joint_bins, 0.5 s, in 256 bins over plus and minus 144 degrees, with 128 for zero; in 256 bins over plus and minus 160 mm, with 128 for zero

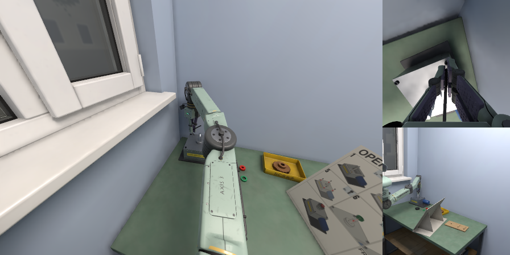R joints -2 102 -84 33 -87 102 -36, 884 225 122, 0 4 -100, 95 -31 -1, 3. Torso joints 605. Base. Camera 242 27 538, 82 26 -51, 30 -95 0

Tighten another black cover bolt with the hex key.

126 129 128 125 128 128 109 0 128 128 128 128
